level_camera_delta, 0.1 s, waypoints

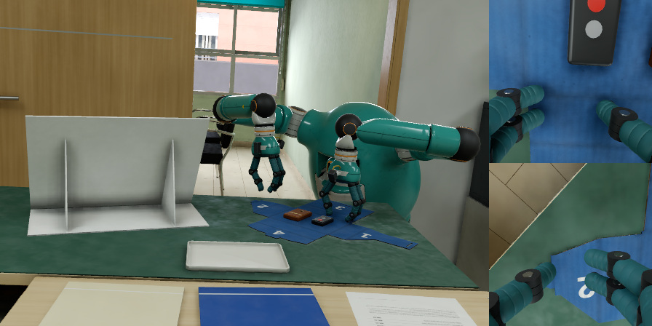R 90 398 1517, 10 99 -9, 77 -14 -62, 24, tips 0 -21 146, 12 20 147, -12 20 147. L 285 428 1393, 0 100 -1, -79 0 61, 45, tips 0 31 146, 12 -31 147, -12 -31 147. Base. Camera 447, 1 21 98, 100 -6 0

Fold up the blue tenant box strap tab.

R501515502500499500501t500500500i500500500m500500500 L500511500501499500501t500501501i500501500m500500501 B500500500
